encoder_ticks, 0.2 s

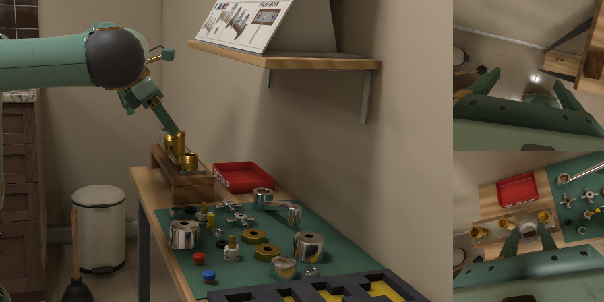R joints 111 35 -90 126 -153 110 56, 516 -109 151, 58 0 -82, 0 -100 0, 39. L joints 73 68 -48 129 113 -118 -87, 473 308 119, 34 0 -94, 0 -100 0, 110. Torso joints 228. Base. Camera 298 -1183 385, 30 92 -25, 95 -30 4
3308,2448,1022,3482,307,3297,2680,39,2875,2826,1502,3520,3333,710,1058,110,228,0,0,2048

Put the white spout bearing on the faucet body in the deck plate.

3349,2355,980,3442,338,3274,2754,29,2874,2826,1502,3520,3332,711,1058,110,228,0,0,2048
